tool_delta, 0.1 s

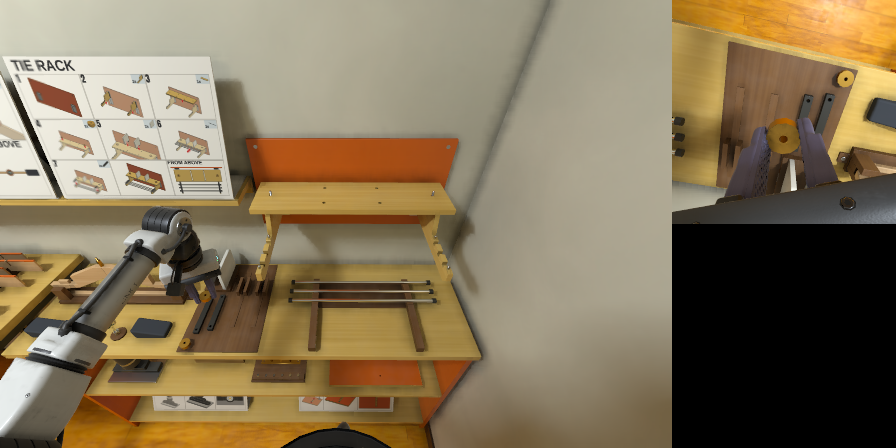R -320 540 389, 0 100 0, -91 0 -42, 25. Base. Head 0 39. Camera 730, 0 63 78, 100 0 0

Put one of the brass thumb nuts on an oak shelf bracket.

R501476448500500492475
